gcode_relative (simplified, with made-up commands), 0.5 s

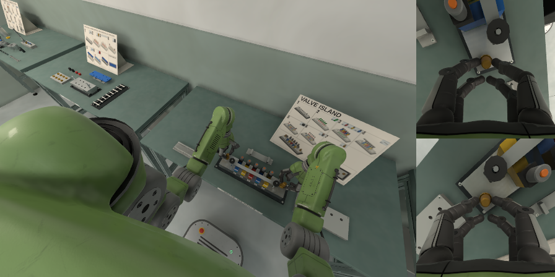R 497 -160 66, -14 10 -98, 60 80 0, 21, tips 18 -18 146, 18 19 147, -18 11 144, -18 -11 144. L 489 168 66, -6 -17 -98, -94 35 0, 18, tips 19 18 146, 18 -17 147, -18 -8 144, -18 9 144. Base. Camera 96 37 784, 49 30 -82, 52 -86 0

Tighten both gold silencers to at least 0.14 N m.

T1 G91 G1 X2.4 Y12.8 Z-0.7 A-0.1 B0.3 C41.6 S20.6
T1 M100 (middle) 0.0 3.9 1.1
T1 M100 (ring) 0.0 -5.2 2.1
T2 G91 G1 X-11.9 Y-0.2 Z0.1 A0.2 B0.2 C37.5 S19.2
T2 M100 (index) 0.0 -1.5 0.1
T2 M100 (middle) 0.0 -8.2 2.0
T2 M100 (ring) 0.0 7.2 2.0
